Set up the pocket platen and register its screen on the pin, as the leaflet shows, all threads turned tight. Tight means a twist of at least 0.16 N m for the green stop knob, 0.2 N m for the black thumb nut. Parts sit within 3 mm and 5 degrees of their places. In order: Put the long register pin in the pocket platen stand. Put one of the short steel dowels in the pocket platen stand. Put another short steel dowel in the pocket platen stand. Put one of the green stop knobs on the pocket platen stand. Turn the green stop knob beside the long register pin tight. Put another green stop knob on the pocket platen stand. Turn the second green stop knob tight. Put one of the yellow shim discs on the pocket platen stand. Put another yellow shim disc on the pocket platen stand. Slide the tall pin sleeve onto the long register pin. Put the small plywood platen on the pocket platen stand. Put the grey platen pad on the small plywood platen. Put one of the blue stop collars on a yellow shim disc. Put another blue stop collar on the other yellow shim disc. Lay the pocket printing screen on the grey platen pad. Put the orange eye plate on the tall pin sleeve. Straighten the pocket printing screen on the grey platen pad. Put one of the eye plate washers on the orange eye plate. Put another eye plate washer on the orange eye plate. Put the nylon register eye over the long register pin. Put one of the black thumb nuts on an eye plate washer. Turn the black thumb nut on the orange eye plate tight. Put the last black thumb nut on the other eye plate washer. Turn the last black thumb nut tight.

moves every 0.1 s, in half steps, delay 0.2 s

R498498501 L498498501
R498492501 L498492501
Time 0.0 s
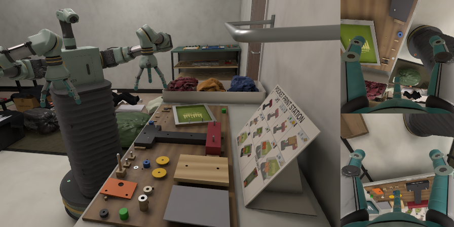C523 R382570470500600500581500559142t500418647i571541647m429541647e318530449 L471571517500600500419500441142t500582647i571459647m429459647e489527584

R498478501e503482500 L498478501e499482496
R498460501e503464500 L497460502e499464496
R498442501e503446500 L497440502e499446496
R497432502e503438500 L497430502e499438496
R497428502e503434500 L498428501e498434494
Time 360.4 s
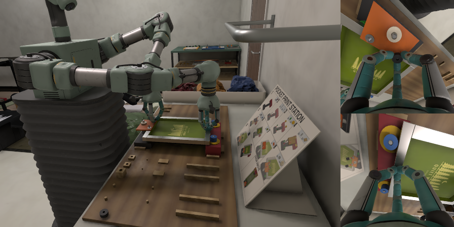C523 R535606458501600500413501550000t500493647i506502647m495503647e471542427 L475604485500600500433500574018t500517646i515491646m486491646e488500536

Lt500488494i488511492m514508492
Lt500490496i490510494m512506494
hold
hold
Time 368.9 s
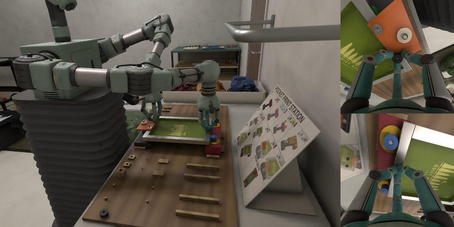C523 R535606458501600500413501550000t500493647i506502647m495503647e471542427 L475604485500600500405500531020t500519647i515491647m484491648e490502539

L498498501500576500500t500487494i484511490m520508489
L498496501500578500500t500486493i484513489m522507488
L497496499500578500500t500487494i486514490m521504489
L497496499500580500500t500486493i485518488m525504487
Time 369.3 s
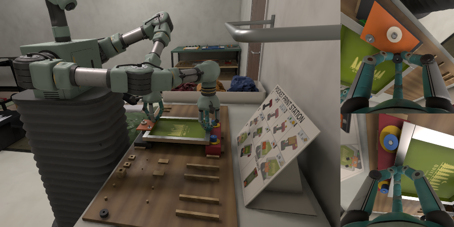C523 R535606458501600500413501550000t500493647i506502647m495503647e471542427 L475604485500600500424500565018t500517645i512489645m483496646e489500537

L497496499500580500500t500484492i484521486m527504485
L497496499500576500500t500483491i484523485m529502484
L497496499500556500500i485524485m530500485
Li485525485m530499485
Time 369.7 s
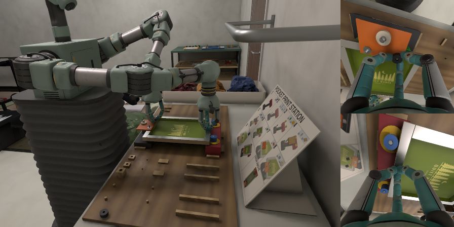C523 R535606458501600500413501550000t500493647i506502647m495503647e471542427 L475604485500600500457500590017t500517645i510487645m483499645e488498536

Li485526484
Lt499483491i486527484m531497484
L497496499
Lt499483491i487529484m531496485
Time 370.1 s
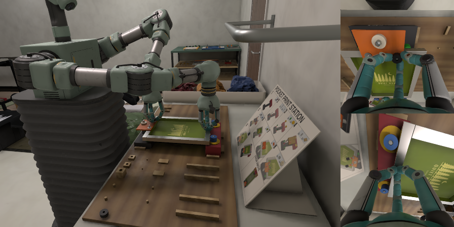C523 R535606458501600500413501550000t500493647i506502647m495503647e471542427 L475604485500600500469500595017t500517645i510487645m483498645e488498535

Lt499487494i487522488m524499489
Lt500495498i495507497m508501497
L497496499500494500500t500501500i500499500m499500500
L497496499500462500500t500502500i502499500m498499500
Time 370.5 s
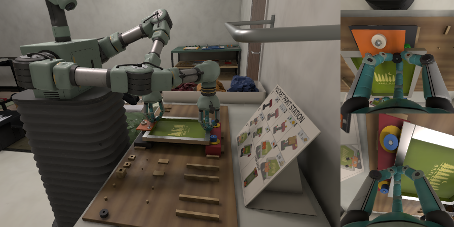C523 R535606458501600500413501550000t500493647i506502647m495503647e471542427 L475604485500600500469500595018t500517646i511487645m483498645e488498535

L497498499500426500500t500503500i504499500m498497500
L497498499500396500500t500504500i504499500m498497500
L497498499500380500500t500506500i508499500m496493500
L498498501500372500500i508501501m497492501e507520514
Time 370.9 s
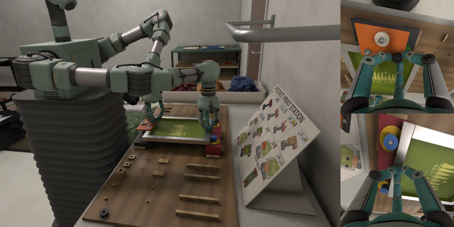C523 R535606458501600500413501550000t500493647i506502647m495503647e471542427 L475604485500600500443500582025t500521646i514485645m480496646e488499536

L498498501500376500500t500497501i500506501m506497501
L498498501500410500500t500497501i499505501m505499501
Lt500496500i497504500m505501500
Lt500495500i496503500m506502500
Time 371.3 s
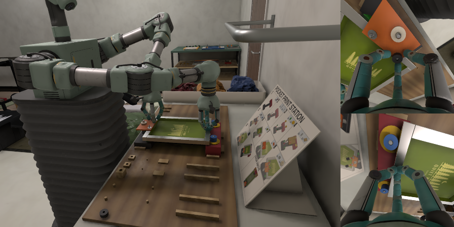C523 R535606458501600500413501550000t500493647i506502647m495503647e471542427 L475604485499600500405499532026t500522647i518489647m482490647e489502538

L497498499500500500500t500495500i496503500
L497498499500524500500t500496500i499500500m501500499
L497500499499548498500t500497498i495503497m507504496
L497500499499566498500t500490495i485509492m517510491
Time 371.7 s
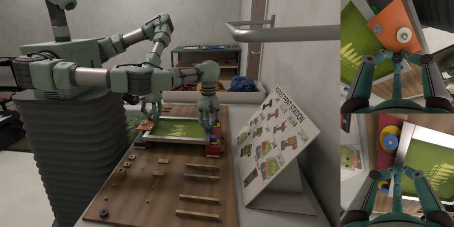C523 R535606458501600500413501550000t500493647i506502647m495503647e471542427 L475604485499600500404499527021t500518647i516490647m484490648e489502539

L500498500500574500500t500483491i478514486m525514485
L500498500500578500500t500487494i483513490m521510489
L498498501500578500500t500485492i483515488m524509486
L498498501500578500500t500482491i483516487m528508484
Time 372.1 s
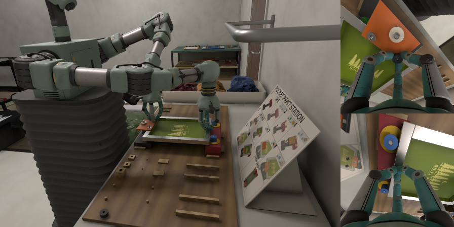C523 R535606458501600500413501550000t500493647i506502647m495503647e471542427 L475604485499600500419500559018t500517646i512490646m483495647e489501538

L500498500500578500500t500480489i482518485m532508481
L499498498500578500500i483520485m532506482
L497496497499576498500i482522485m530504484
L497496497499556498500i483524484m530501484
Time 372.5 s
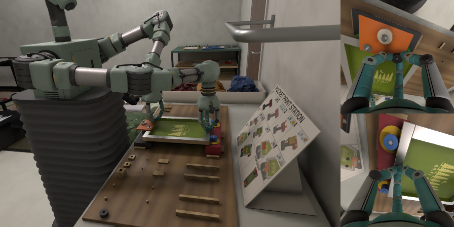C523 R535606458501600500413501550000t500493647i506502647m495503647e471542427 L475604485499600500450500586016t500516646i511487646m484499646e488499536

Li484526484m530499485
L497496499500516500500i485528484m530497485
Lt499482490i486530484m530496485
Lt499482490i487531483m531495485
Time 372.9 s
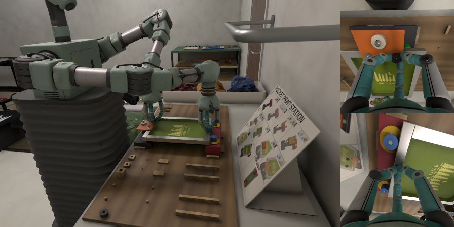C523 R535606458501600500413501550000t500493647i506502647m495503647e471542427 L475604485500600500471500596016t500516645i510485645m485500645e488498535

Lt499482490i487532483m531494485
Lt499486493i488525488m524497489
Lt500495498i495507497m507500497
Lt500501500i501500500m499500500
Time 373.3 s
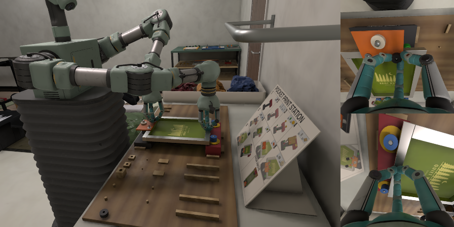C523 R535606458501600500413501550000t500493647i506502647m495503647e471542427 L475604485500600500472500596017t500516645i510485645m485500645e488498536

Lt500502500i502499500m499498500
Lt500503500i504499500m499497500
Lt500504500i504499500m498497500
Lt500508500i509500500m493491500
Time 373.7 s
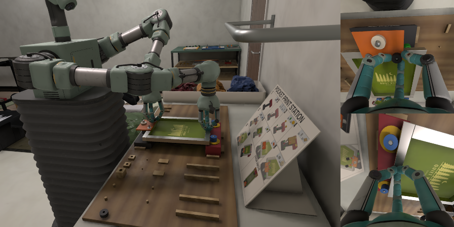C523 R535606458501600500413501550000t500493647i506502647m495503647e471542427 L475604485500600500473500596022t500519646i511483646m482500646e488498536

Lt500505501i509502501m492490501
Li507503501m497490501
Lt500501501i504502501
Lt500501500i502502500m502497500
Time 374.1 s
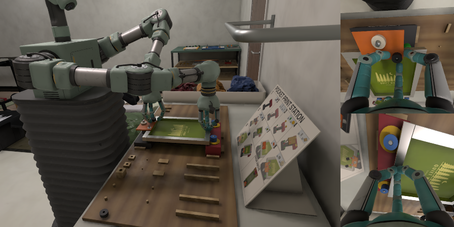C523 R535606458501600500413501550000t500493647i506502647m495503647e471542427 L475604485500600500473500596035t500525647i520485646m475490646e488498535

hold
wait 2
R493498498
R490488497
R482474485500494500500 L499490498
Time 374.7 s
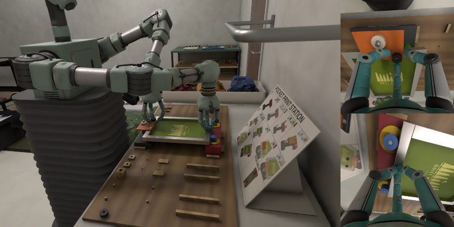C523 R535606458501600500413501550000t500493647i506502647m495503647e471542427 L475604485500600500473500596036t500526647i522487646m477487646e488498535

R469458473500486500500 L499480498500498500500
R447448447500476500500t500507494i488494491m511493491 L503464497500494500500
R422448426500464500500t500491499i505504498m494503498 L513452495500486500500t500495500i497502500m503502500
R400458402500454500500t500483500i517511500m482510500 L536446489500470500500i496502500m504502500
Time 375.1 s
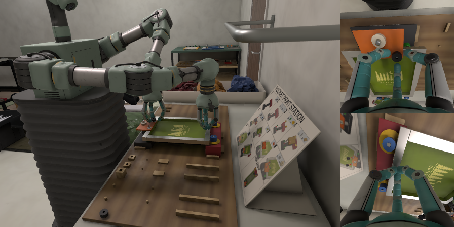C523 R532601455501600500411501545000t500493647i506503647m495503647e471540419 L475602485499600500472500596036t500526647i522487646m477487646e487496536

R387468388501446502500t500483501i518512501m481511501 L563450481500450500500t500495500i496502500m504502500
R380476380501442502500t500486501 L594462472502426499500t500495500i496502500m504502500e500502500
R377482379501440502500 L617478466500408500500t500495500i496502500m504502500e506516487
R374486378501438502500 L633492462500396500500t500495500i496502500m504502500
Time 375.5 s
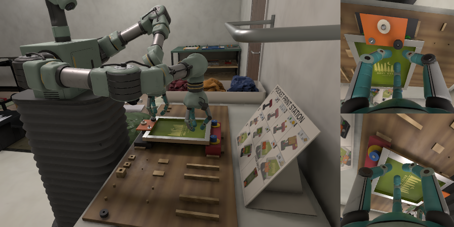C523 R517596439501600500402501520035t500475647i522513647m478513647e463536393 L483595483500600500452500588025t500520647i518489646m481489646e486493539

R374488378501438502500i501500500 L641502461500390500500t500495500i496503500m504502500e521554469
R374492378499438503500 L643512461499386498500t500495500i496503500m504502500e527572463
R375496379499440503500 L644518462499386498500t500495500i496503500m504503500
R375500379499440503500 L642526463499386498500t500495500i496502500m504503500
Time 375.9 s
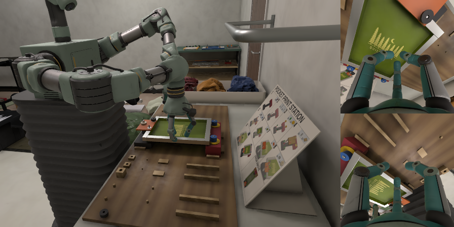C523 R498594420501600500401501488041t500471647i525514647m475514647e447534370 L505594476499600500412499548014t500514647i513492647m486492647e488499535

R375502379501440502500 L638530464499388498500t500495500i496502500m504503500
R377506379500438500500 L624534467499398498500t500495500i496502500m505502500
R375508379500440500500 L607532472501412497500t500495500i496503500m505502500e505596420
R378512381498440501500 L578526480501436497500i495503500m505503500e500584436
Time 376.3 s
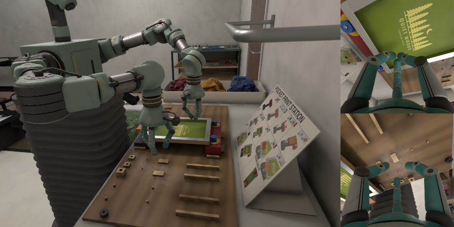C523 R479595401501600500410501457041t500471647i525514647m475514647e426531354 L527599470499600500401499490003t500507647i509495647m491495647e491512525

R377516383498440501500 L549518489499456498500t500498499i498501499m502501499
R382518388499440503500 L526510497499476498500t500494497i494504496m506504496
R386518392500444500500
R403518408500452500500 Li494504497m506504497
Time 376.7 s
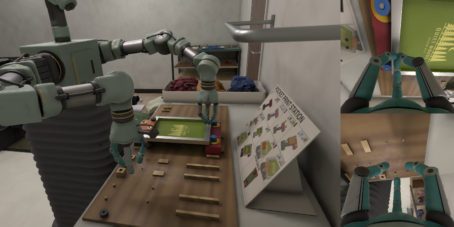C523 R461597382501600500428501430041t500471647i525514647m475514647e401531344 L537603467499600500408499461000t500506647i507495647m493495647e491522518

R419516423500460500500
R442512447498472501500
R464506466498482501500
R481502483498490501500
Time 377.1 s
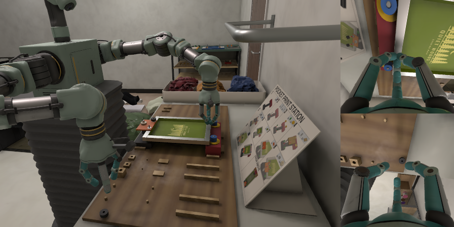C523 R447600369501600501446501416041t500471647i525514647m475514647e382532341 L538603467500600500409500459000t500506647i507495647m493495647e491522517

L497498503t500495497i495503497m505503497
R496498499
hold
Lt500496498
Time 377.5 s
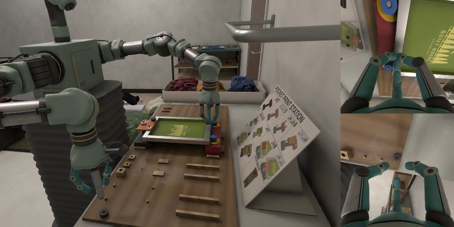C523 R445601366501600500450501413041t500471647i525514647m475514647e379533341 L538603467500600500409500459000t500506647i507495647m493495647e491522517

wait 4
R500496506 L498498505
hold
R502496506 Li496502497
hold
hold
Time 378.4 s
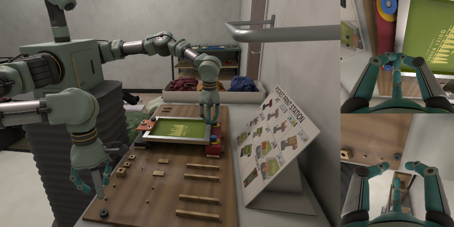C523 R445601367501600500450500413041t500471647i525514647m475514647e379533341 L538603468500600500409500459000t500506647i507495647m493495647e491522517

R499498503
hold
Lm504502498
R499502503 Lt500497498
R499508503
R499522503
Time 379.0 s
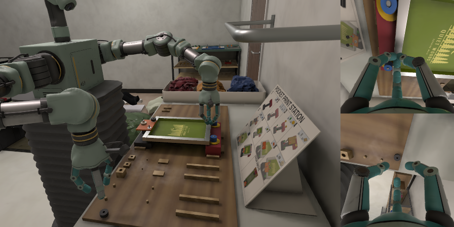C523 R445601367501600500450500413041t500471647i525514647m475514647e380533341 L538603468500600500409500459000t500506647i507495646m493495647e491522517

R499538503 Lm504502497
R497552503501500502500
R497562503
R499566503
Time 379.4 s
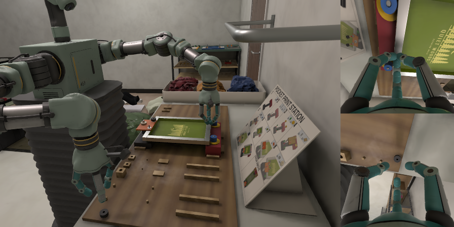C523 R445606367500600500450500413041t500471647i525514647m475514647e381534341 L538603468500600500409500459000t500506647i507495646m493495646e491522517

R499568503
R499562503
R497554503t500502500i498499500m502499500
R497542503t500505500i495497500m505497500
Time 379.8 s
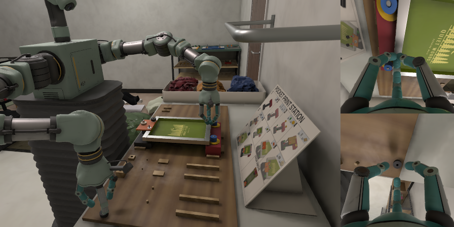C523 R445617367500600501450500413041t500471647i525514647m475514647e383536341 L538603468500600500409500459000t500506647i507495646m493495646e491522517

R496528501t500505500m505497500
Rt500505500i495497500m505497500
R499504503t500505500i495497500m505497500
R499500503t500505500i495497500m505497500
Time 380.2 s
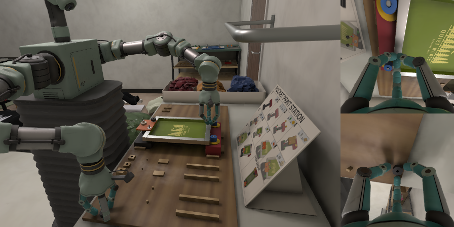C523 R445623367500600501450500413030t500477647i520511647m480511647e385538342 L538603468500600500409500459000t500506647i507495646m493495646e491522517

Rt500505500i495497500m506497500
Rt500505500i495497500m506497500
Rt500502499i497498498m504498498 Lt500497498
Rt500506497i491495495m510495495
